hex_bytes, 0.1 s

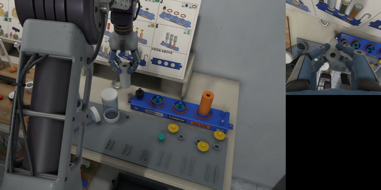R -53 570 690, 0 100 0, 100 0 -2, 13, tips 19 -15 145, 18 14 146, -18 17 146, -18 -17 146. Camera 748, 1 72 70, 100 -2 0

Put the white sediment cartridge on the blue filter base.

7CC92E7C88078078C9FFF800800800800800800800800800800800800
